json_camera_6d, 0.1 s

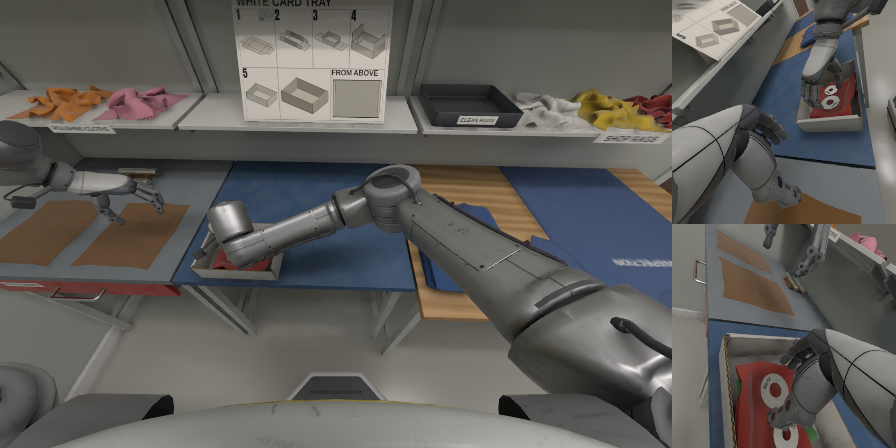R -316 69 674, -2 63 78, -71 -56 43, 71, tips 12 7 134, 25 94 135, 7 95 135, -11 95 131. L -538 -26 614, -1 64 77, -82 44 -37, 75, tips 11 -6 134, 25 -96 135, 7 -97 135, -11 -97 132. Base. Head 0 50. Camera 629, 0 -64 -77
{"right": {"position": [-0.316, 0.069, 0.674], "rotation": [-0.705, 0.543, -0.456, -0.709, -0.559, 0.431], "gripper": 0.071, "thumb": [0.012, 0.007, 0.134], "index": [0.025, 0.094, 0.135], "middle": [0.007, 0.095, 0.135], "ring": [-0.011, 0.095, 0.131]}, "left": {"position": [-0.538, -0.026, 0.614], "rotation": [0.576, 0.631, -0.520, -0.818, 0.440, -0.371], "gripper": 0.075, "thumb": [0.011, -0.006, 0.134], "index": [0.025, -0.096, 0.135], "middle": [0.007, -0.097, 0.135], "ring": [-0.011, -0.097, 0.132]}, "base": [0.000, 0.000, 0.000], "head": [0.001, 0.873]}

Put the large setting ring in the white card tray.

{"right": {"position": [-0.310, 0.044, 0.644], "rotation": [-0.705, 0.543, -0.456, -0.709, -0.559, 0.430], "gripper": 0.071, "thumb": [0.011, 0.007, 0.134], "index": [0.025, 0.094, 0.135], "middle": [0.007, 0.095, 0.135], "ring": [-0.011, 0.094, 0.131]}, "left": {"position": [-0.538, -0.026, 0.614], "rotation": [0.576, 0.631, -0.520, -0.818, 0.440, -0.371], "gripper": 0.074, "thumb": [0.011, -0.006, 0.134], "index": [0.025, -0.096, 0.135], "middle": [0.007, -0.097, 0.135], "ring": [-0.011, -0.097, 0.132]}, "base": [0.000, 0.000, 0.000], "head": [0.002, 0.873]}
